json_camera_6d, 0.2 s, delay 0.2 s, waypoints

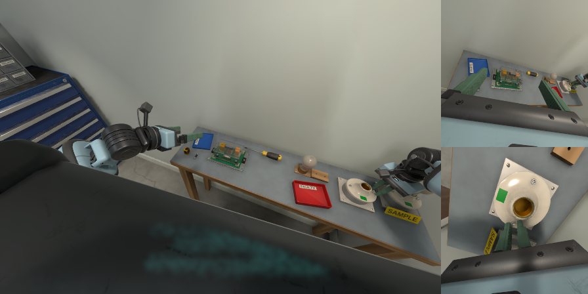R 641 179 602, -1 67 75, -24 -73 65, 13. L -117 -54 526, 61 -20 77, 79 23 -57, 110. Base. Camera 641, 0 -66 -75
{"right": {"position": [0.641, 0.179, 0.602], "rotation": [-0.972, 0.173, -0.162, -0.237, -0.726, 0.646], "gripper": 0.013}, "left": {"position": [-0.117, -0.054, 0.526], "rotation": [0.063, -0.952, -0.300, 0.791, 0.231, -0.567], "gripper": 0.110}, "base": [0.000, 0.000, 0.000]}

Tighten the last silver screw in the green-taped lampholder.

{"right": {"position": [0.641, 0.182, 0.606], "rotation": [-0.971, 0.177, -0.162, -0.240, -0.726, 0.645], "gripper": 0.013}, "left": {"position": [-0.118, -0.054, 0.525], "rotation": [0.063, -0.951, -0.301, 0.791, 0.232, -0.567], "gripper": 0.110}, "base": [0.000, 0.000, 0.000]}
